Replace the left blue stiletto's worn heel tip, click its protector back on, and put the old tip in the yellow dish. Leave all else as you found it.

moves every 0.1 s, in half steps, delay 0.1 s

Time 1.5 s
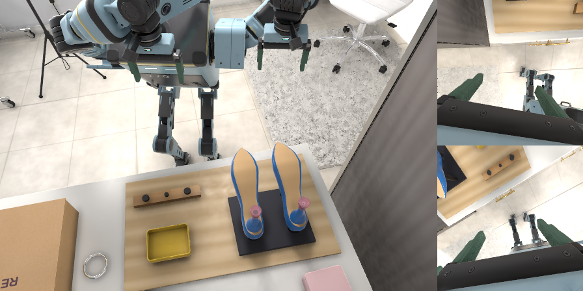C554 R455639409500600500401500511110e393620438 L540649426499600500401499511110e566616496

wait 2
R500502500 L500502500
Re494494497 Le504492501
Re490488496 Le507486501
Re489486494 Le507484501
Re489486494 Le508482500
Re489484494 Le510480501
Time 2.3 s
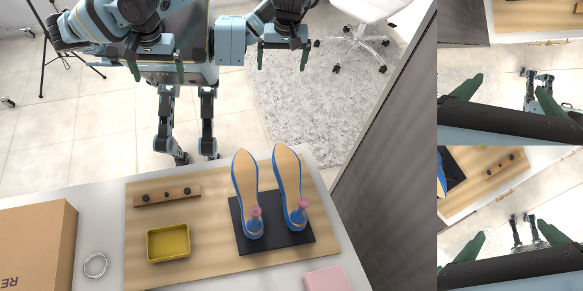C554 R455639409500600500401500511110e392618437 L540650426499600499401499511110e567614496

R499502499e487480493 Le510476501
Re487480493 Le511474500
Re487478493 Le511474500
R501502499e489478494 Le511474500
Re489478494 L501502499e511474500
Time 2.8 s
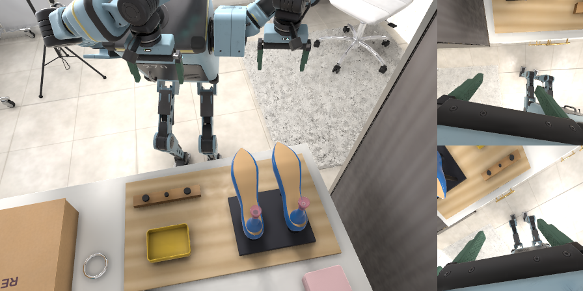C554 R455639409500600500401500511110e388613436 L540650426499600500401499511110e570607497

Re489478494 Le511474500
Re489478494 L500500500e510472499
Re490476496 Le510472499
Re492476497 Le511472497
Re492476497 Le511472497
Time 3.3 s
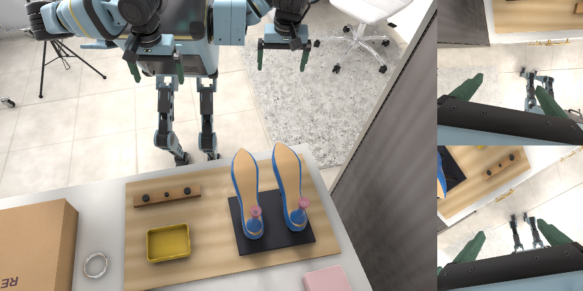C554 R455640408500600500401500511110e386607434 L540650426499600500401499511110e573600496

Re492474497 Le510470496
Re493474499 L500498500e510468496
Re496478499 Le507472496
R500500500e497484500 Le506480497
R500498500e499488501 Le504486499
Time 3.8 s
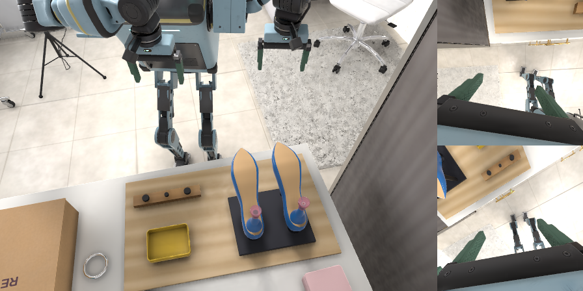C554 R455640408500600500401500511110e384600434 L540650426499600500401499511110e575592495

Re499490501 L500496500
hold
L500498500
hold
hold
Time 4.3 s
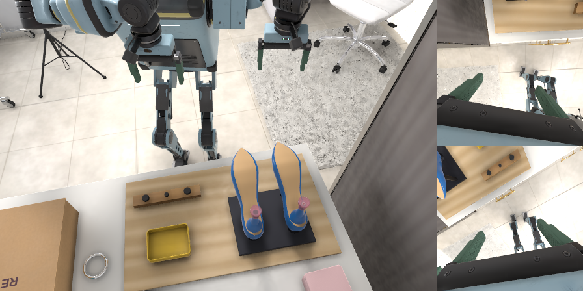C554 R455640408500600500401500511110e383598434 L540650426499600500401499511110e576590495

B501500502
B507502510
R500498500 B515505523
B524509538
B532512550
B539514560
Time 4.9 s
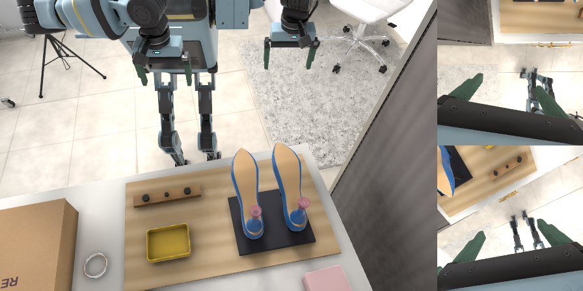C554 R463639404500600500400500504110e390598424 L546649426500600499400500505110e578590497

B544516568
B547518573
B548519575
B547519574
B545518571
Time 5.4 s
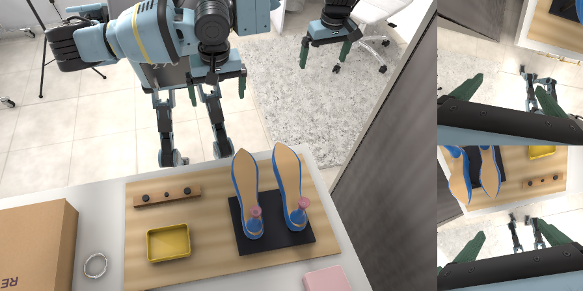C554 R498639387500600500402500479110e422598389 L574649430500600499402499479110e586590507

B541516565
B536513557
B530510547
B522508534
B513505520
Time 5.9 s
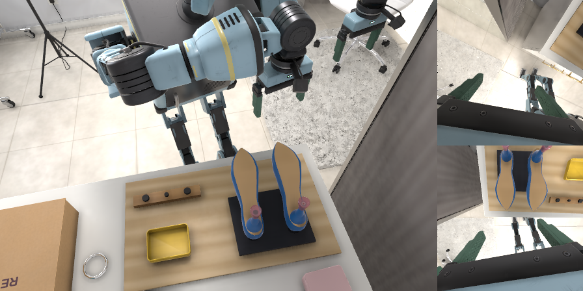C554 R534639381500600500410500457110e459598365 L597650440499600499409499458110e591590518

hold
hold
hold
hold
hold
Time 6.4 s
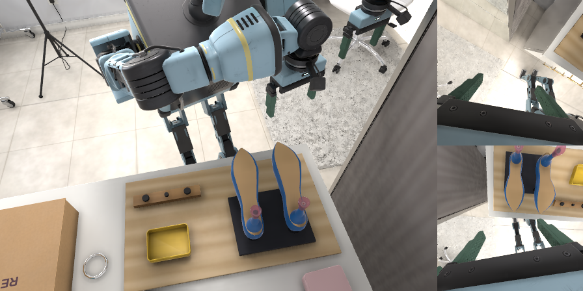C554 R538639381500600500411500454110e465598363 L600649442500600499411499454110e592590519

hold
hold
hold
E496502
E479511
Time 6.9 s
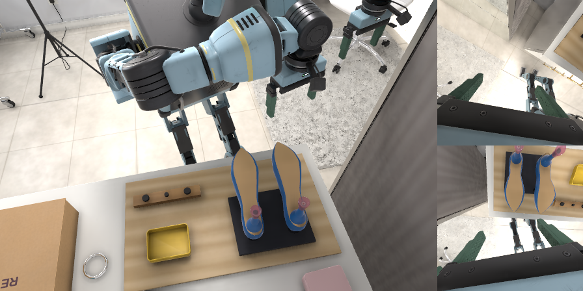C554 R539639381500600500411500454110e465598363 L600649442500600499411499454110e592590519

E449526
E415543
E386558
E367568
E361571
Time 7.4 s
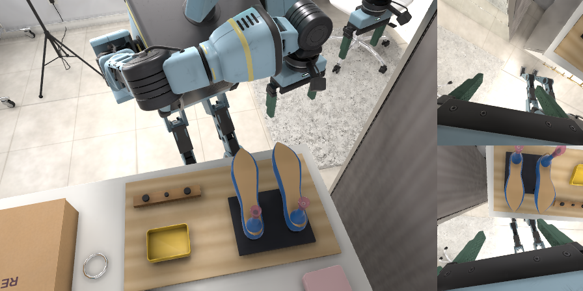C554 R539639381500600500411500454110e465598363 L600649442500600499411499454110e592590519

E370567
E393555
E427538
hold
hold
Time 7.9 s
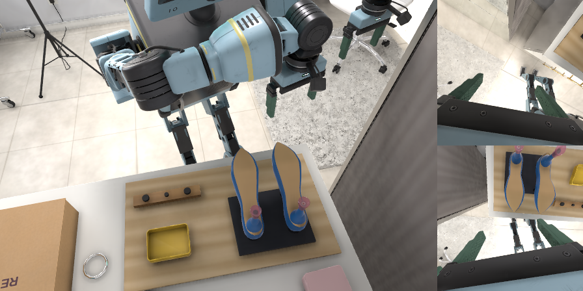C554 R539639381500600500411500454110e465598362 L600649442500600499411499454110e592590519

hold
hold
hold
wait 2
R500500500500500500460 L485526490492510503460
R500500500500500500460 L469552479484522507460
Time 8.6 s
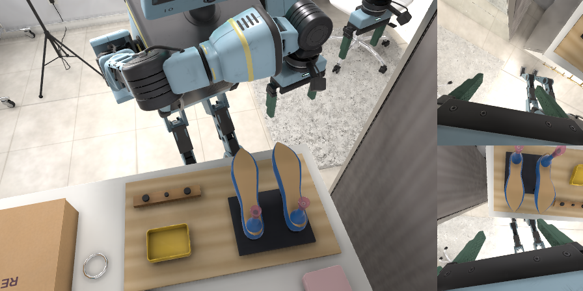C554 R539639381500600500411500454110e465598363 L600649442500600499411499454110e592590519

R500500500500500500460 L462566476479528509460
R501502496500500500466 L460568476477528508460
R501512475 L457566472477528508460
R503526449 L456562470477528508470
R504538429 L458554464479530509500
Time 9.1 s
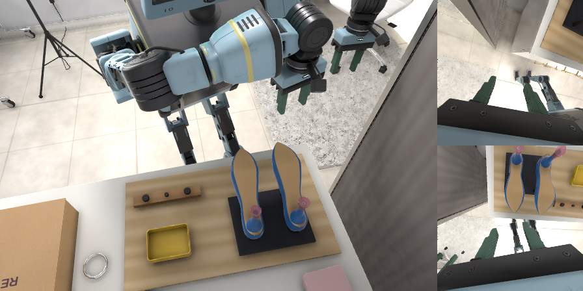C554 R539640379500600500411500454052e465599362 L590666436490598483403487478051e600604522

R505544416 L463544458477530508500
R506546412 L464532445474526505500
R505544416 L465518437473522502500
R504536431 L470504441477516499500
R503526448 L479494449481512499500
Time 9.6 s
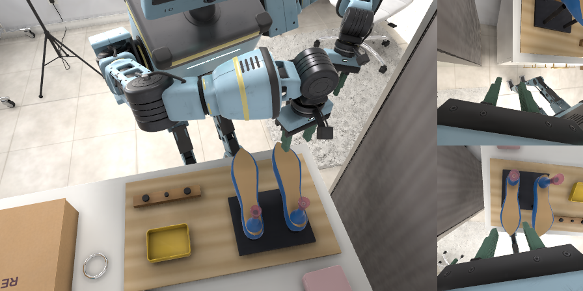C554 R540651358500600501411500454052e464608356 L579676423479591466402480506036e609620517

R503520458 L486490454484508498500e529626453
R503522458 L489490453484508498500e522634449
R503528448498502499500 L482482435477510498500e514626422
R504536435 L476474413472514495500e508612402
R503536437 L470466400468516494500
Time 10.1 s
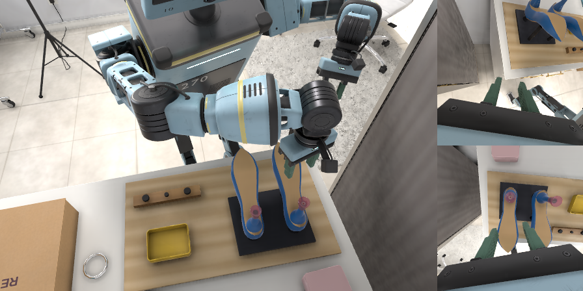C554 R541658344500600500411500455052e465613355 L575674409476584452403483519036e615651503

R503534449 L470464396467518496500
R501530464 L469464400467518496500
R502528473 L471464405469516496500
R501518481 L476470420473512498500
R501508492 L483480440479510498500
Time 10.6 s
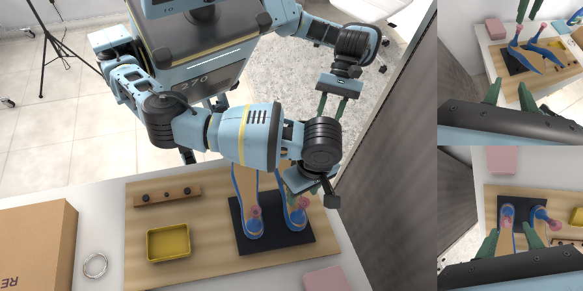C554 R542667332500600500411500455052e469619355 L566664382470569434407495537036e613669475

L490488466487506499500
hold
hold
hold
hold
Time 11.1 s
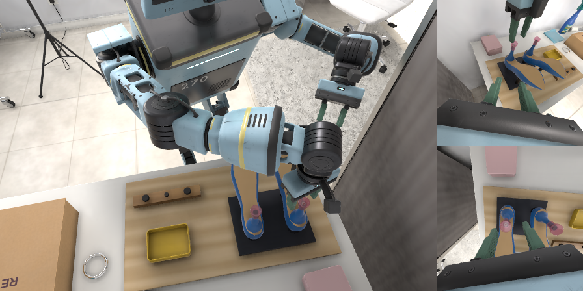C554 R542668331501600500411500455052e469620355 L564661373467562429409500542036e612671468

R509514506
R516528508
R514532508
R506524502
R501514503
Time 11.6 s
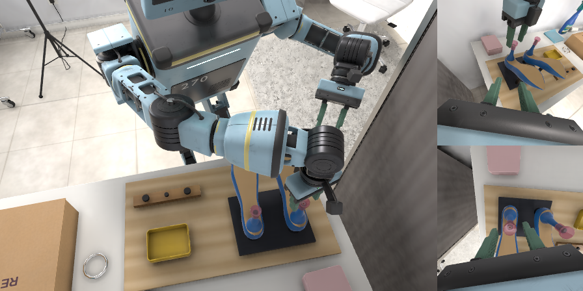C554 R545673332500600500411500455052e471623356 L564662373467562429409500542036e612672468

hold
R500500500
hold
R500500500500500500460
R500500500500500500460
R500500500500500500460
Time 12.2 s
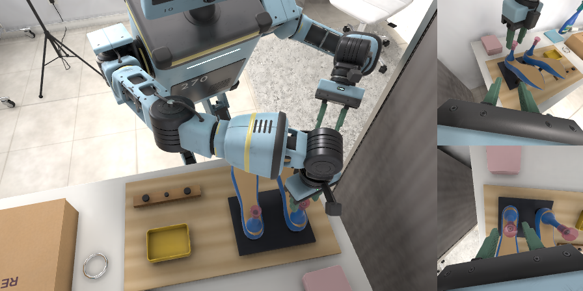C554 R545674332501600500411500455043e471623356 L564661373467562429409500542036e612672468

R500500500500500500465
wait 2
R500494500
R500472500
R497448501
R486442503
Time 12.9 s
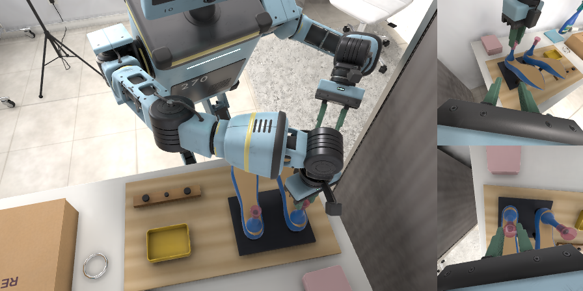C554 R545672332501600500411500455026e471622356 L564662373467562429409500542036e612672468

R468450505
R440468506e432470465
R416486512e406474455
R400494514502500501500e386484455
R393496516e385486464
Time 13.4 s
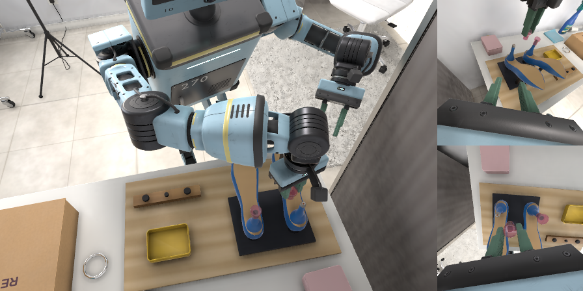C554 R533661334501600499411500455026e457614350 L564662373467562429409500542036e612672468

R390500517
R391506520 L499500497
R393518520 L490504477
R394528523 L476510446
R397538522 L465514420
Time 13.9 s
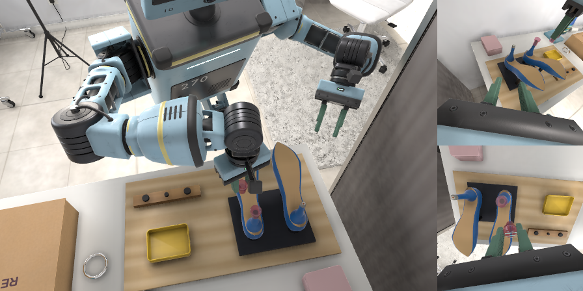C554 R504662339501600499411500455026e427613343 L563662371467562429409500542036e611672466

R401546521 L460518405
R413562520e414528507 L459518402
R427576516e428532508 L459518407
R448590512e449540504 L466516422
R467602507e472550500 L473516438
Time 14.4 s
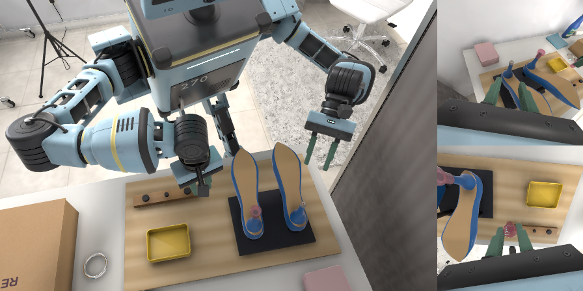C554 R480676344501600499411500455026e402620344 L552666348467563429409499542036e601675443

R482606502e488544497 L480512451
R489608500 L483518461
R494592500 L491508475
R496578500
R498550499
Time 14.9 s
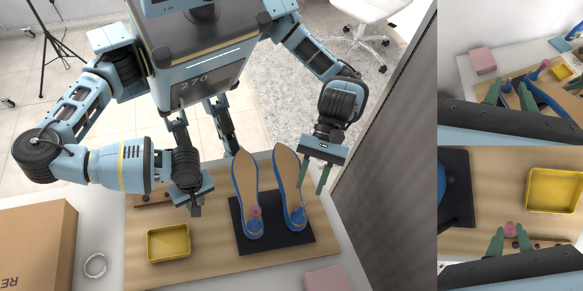C554 R474704345500600500411500455026e399633344 L546670335467563429409500542036e594675434

R499532502
R500518500
hold
hold
hold
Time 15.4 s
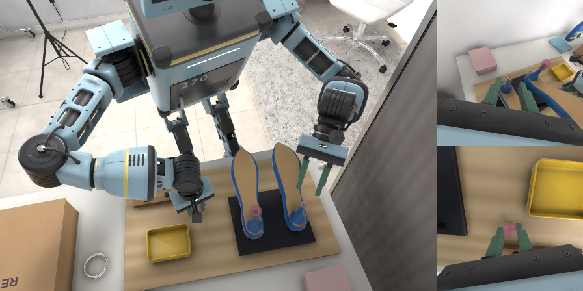C554 R474711345501600500411501455026e399637343 L546670335467563429409500542036e594675434

R500506500499500502518
hold
hold
hold
R500488500 L496504494
R497464501 L489514479
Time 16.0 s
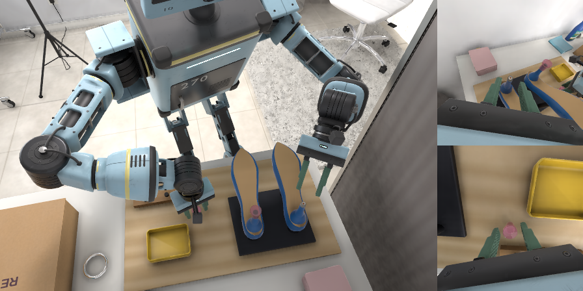C554 R474712345500600500411500455044e400637343 L546670335467563429409500542036e594675434

R484450509 L485522468
R454462529 L486522469
R430480546 L489516479
R422492551e422496534 L495508491
R429500545503500499500e430498537
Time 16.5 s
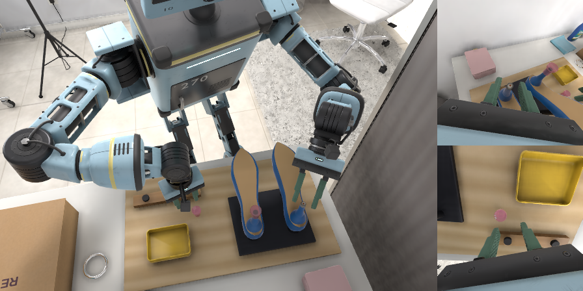C554 R466704350500600499411500455044e390634347 L543675329467563429409500542036e590676430

R445508536
R459514527
R468520522
R477518515
R486510508
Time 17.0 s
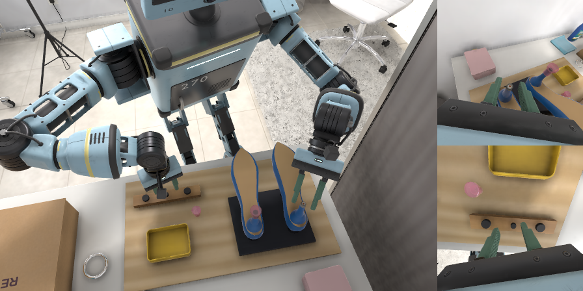C554 R452706359501600500411501455044e375636355 L543675329467563429409500542036e590677430

hold
hold
hold
hold
R501512496 L500500500498500499464
R502522494
